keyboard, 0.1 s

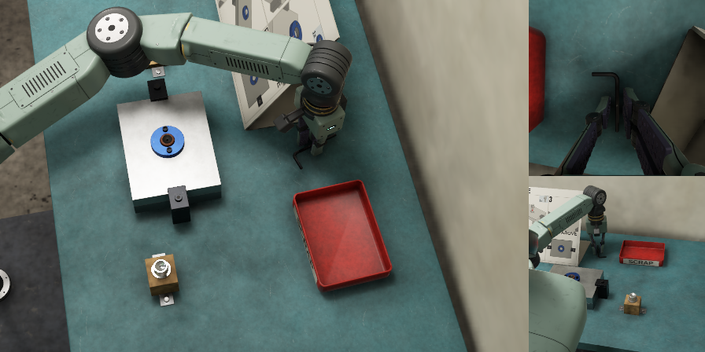R 146 1426 774, 0 100 0, -47 0 88, 18. Base. Camera 1443, 4 90 44, 100 -4 0

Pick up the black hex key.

> x9
